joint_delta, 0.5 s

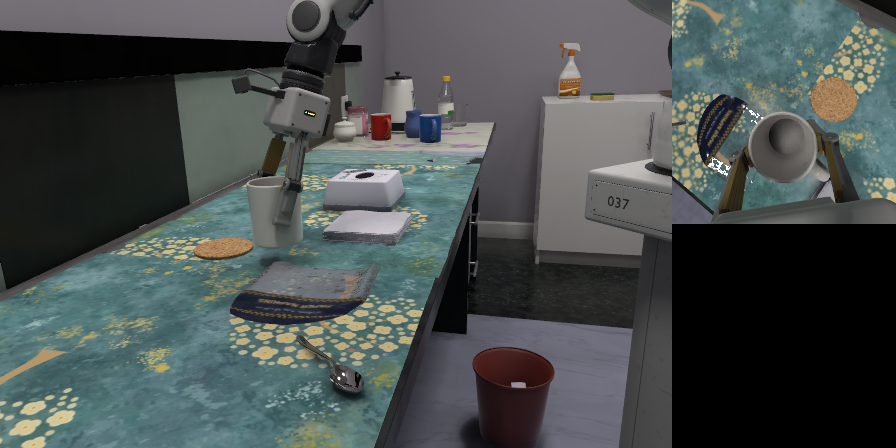R joints 33 43 90 22 32 -51, 587 -309 89, 34 1 -94, 0 -100 -1, 76. Camera 868 456 300, -43 -85 -28, -88 46 -4

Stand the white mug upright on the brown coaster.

R540639229422608637490
